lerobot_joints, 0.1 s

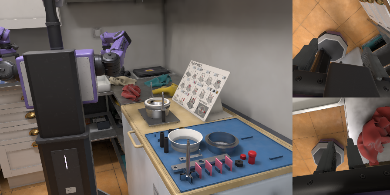R joints 113 22 56 50 90 104 -21, 654 -236 220, 0 1 -100, 15 -99 -1, 26. L joints 158 60 32 99 82 112 -148, 470 381 292, 0 0 -100, 71 -71 0, 94. Torso joints 688. Base. Camera -1174 -232 567, 94 -14 -32, -17 -99 -5
{"right_j1.pos": 113.1, "right_j2.pos": 22.0, "right_j3.pos": 55.9, "right_j4.pos": 50.0, "right_j5.pos": 90.5, "right_j6.pos": 103.7, "right_j7.pos": -20.7, "right_grip.pos": 27, "left_j1.pos": 157.7, "left_j2.pos": 60.0, "left_j3.pos": 31.7, "left_j4.pos": 99.1, "left_j5.pos": 81.9, "left_j6.pos": 111.6, "left_j7.pos": -147.8, "left_grip.pos": 100, "t1.pos": 688.1, "forward.pos": 0.0, "left.pos": 0.0, "turn_left.pos": 0.0}

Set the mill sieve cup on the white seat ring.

{"right_j1.pos": 112.8, "right_j2.pos": 21.9, "right_j3.pos": 55.9, "right_j4.pos": 49.5, "right_j5.pos": 90.5, "right_j6.pos": 103.7, "right_j7.pos": -21.1, "right_grip.pos": 27, "left_j1.pos": 157.4, "left_j2.pos": 59.6, "left_j3.pos": 31.9, "left_j4.pos": 98.9, "left_j5.pos": 82.1, "left_j6.pos": 111.4, "left_j7.pos": -147.7, "left_grip.pos": 100, "t1.pos": 688.1, "forward.pos": -0.1, "left.pos": 0.0, "turn_left.pos": -1.8}
